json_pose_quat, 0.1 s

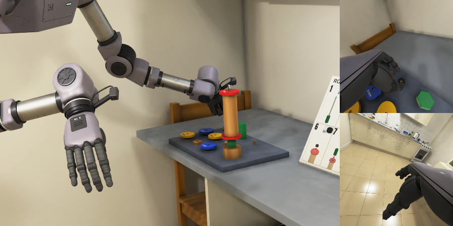R 307 -393 228, 24 -2 -97, 28 -96 9, 96, tips 15 -12 123, 26 105 124, 5 106 125, -16 106 122, -40 102 103. L 448 616 76, 33 3 -94, 19 -98 4, 18, tips 15 -23 124, 23 -70 126, 5 -43 74, -11 -40 66, -27 -38 60. Base. Camera 702 -1442 623, -22 95 -24, 97 21 -7
{"right": {"position": [0.307, -0.393, 0.228], "rotation": [0.028, 0.982, 0.145, 0.117], "gripper": 0.096, "thumb": [0.015, -0.012, 0.123], "index": [0.026, 0.105, 0.124], "middle": [0.005, 0.106, 0.125], "ring": [-0.016, 0.106, 0.122], "little": [-0.040, 0.102, 0.103]}, "left": {"position": [0.448, 0.616, 0.076], "rotation": [0.003, 0.981, 0.095, 0.170], "gripper": 0.018, "thumb": [0.015, -0.023, 0.124], "index": [0.023, -0.070, 0.126], "middle": [0.005, -0.043, 0.074], "ring": [-0.011, -0.040, 0.066], "little": [-0.027, -0.038, 0.060]}, "base": [0.000, 0.000, 0.000]}

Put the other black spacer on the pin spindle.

{"right": {"position": [0.307, -0.393, 0.229]}, "left": {"position": [0.447, 0.616, 0.055], "rotation": [0.004, 0.981, 0.096, 0.169], "index": [0.022, -0.070, 0.126], "ring": [-0.011, -0.039, 0.066]}}
